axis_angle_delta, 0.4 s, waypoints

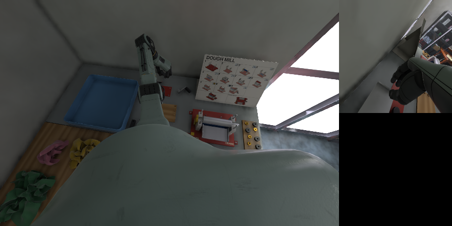R 728 -206 899, 6 10 -99, -47 -87 -12, 18, tips 19 37 148, 30 75 150, 8 75 150, -13 48 79. Base. Camera 90 -22 1599, 43 -15 -89, -34 -94 0

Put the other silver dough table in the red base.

position: 0.2 0.2 -3.0; rotation: 0.03 0.63 0.78 0.2; gripper: 1.9; thumb: 0.0 0.0 0.0; index: 0.0 0.1 0.0; middle: 0.0 -0.1 0.0; ring: 0.0 0.0 0.0
base: 0.0 0.0 0.0
